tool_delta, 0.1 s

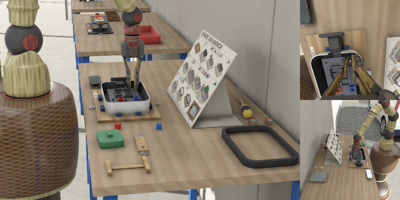R -67 599 1894, 0 100 -1, 99 0 11, 13. Base. Camera 658, 0 33 94, 100 -1 0

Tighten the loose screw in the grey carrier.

R499497499500500438500 B500500500
